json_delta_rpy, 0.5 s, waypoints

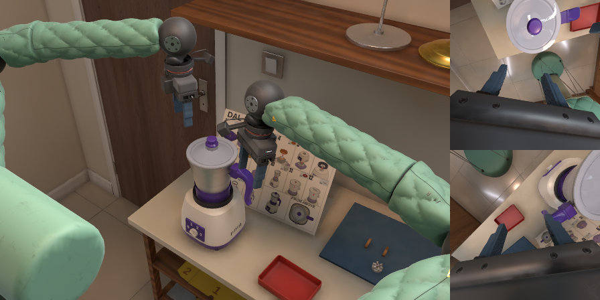R 643 34 358, -11 7 -99, 45 89 1, 70. L 631 242 453, 0 0 -100, -45 -89 0, 64. Base. Camera -12 -413 1039, 62 50 -61, 63 -78 0

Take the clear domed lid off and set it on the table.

{"right": {"position": {"x": 22.8, "y": -14.7, "z": -10.2}, "rotation": {"roll": 14.3, "pitch": 26.1, "yaw": -36.5}, "grip": 0.54}, "left": {"position": {"x": 62.5, "y": -26.6, "z": -47.1}, "rotation": {"roll": 0.5, "pitch": 0.0, "yaw": 28.0}, "grip": 0.51}, "base": {"forward": -0.2, "left": 0.3, "turn_left": 0.0}}
